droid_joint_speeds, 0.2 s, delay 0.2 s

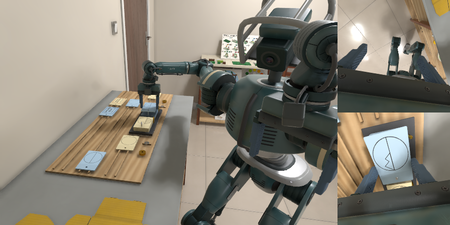R joints 87 133 -82 115 -85 94 -64, 135 -576 77, 1 1 -100, -72 69 0, 73. L joints -26 135 60 104 135 -100 51, 357 215 308, 0 0 -100, 0 -100 0, 110. Torso joints 253. Base. Camera 717 336 560, -55 -71 -43, -79 61 2

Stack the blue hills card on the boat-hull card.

[-0.01, 0.01, -0.08, 0.01, -0.02, -0.08, 0.16, 0.43, 0.00, 0.01, 0.00, 0.00, 0.00, 0.00, 0.00, 0.00, 0.000, 0.000, 0.000, 0.00]
